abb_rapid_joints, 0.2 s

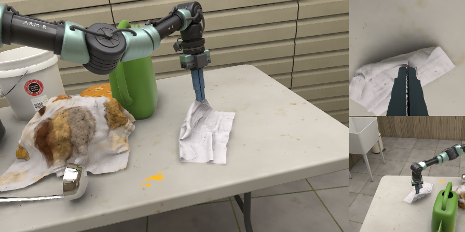R joints -133 -60 127 54 39 -100 116, 542 -258 91, -6 -9 -99, 83 -56 0, 2. Torso joints 571. Camera -149 -588 444, 75 47 -47, 47 -87 -12
MoveAbsJ [-132.9,-60.1,126.6,53.7,38.8,-99.8,116.4], vmax, fine, tool0;
g_MoveTo 1.7;
Set_torso [571.1];

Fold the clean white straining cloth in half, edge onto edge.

MoveAbsJ [-138.7,-59.7,125.2,47.7,37.1,-95.2,120.5], vmax, fine, tool0;
g_MoveTo 1.2;
